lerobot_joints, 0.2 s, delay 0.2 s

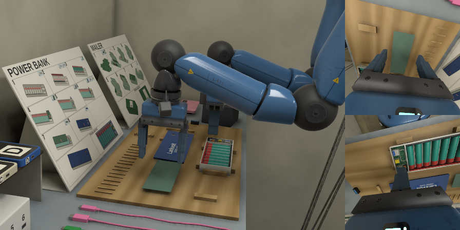R joints -21 1 108 0 -109 21, 415 -88 62, 0 0 -100, 0 100 0, 0. L joints -1 13 97 0 -110 -89, 512 206 83, 0 0 -100, 100 0 0, 79. Torso joints 733. Base. Camera 359 1089 435, 14 -95 -28, -98 -17 7
{"right_j1.pos": -20.8, "right_j2.pos": 1.3, "right_j3.pos": 108.0, "right_j4.pos": 0.2, "right_j5.pos": -109.4, "right_j6.pos": 20.8, "right_grip.pos": 0, "left_j1.pos": -1.3, "left_j2.pos": 13.3, "left_j3.pos": 96.9, "left_j4.pos": 0.0, "left_j5.pos": -110.0, "left_j6.pos": -88.8, "left_grip.pos": 84, "t1.pos": 732.9, "forward.pos": 0.0, "left.pos": 0.0, "turn_left.pos": 0.0}

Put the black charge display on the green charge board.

{"right_j1.pos": -7.8, "right_j2.pos": 2.9, "right_j3.pos": 107.0, "right_j4.pos": 0.1, "right_j5.pos": -109.9, "right_j6.pos": 9.2, "right_grip.pos": 26, "left_j1.pos": -1.3, "left_j2.pos": 13.3, "left_j3.pos": 96.7, "left_j4.pos": 0.0, "left_j5.pos": -109.9, "left_j6.pos": -88.8, "left_grip.pos": 84, "t1.pos": 733.3, "forward.pos": 0.0, "left.pos": 0.0, "turn_left.pos": 0.0}
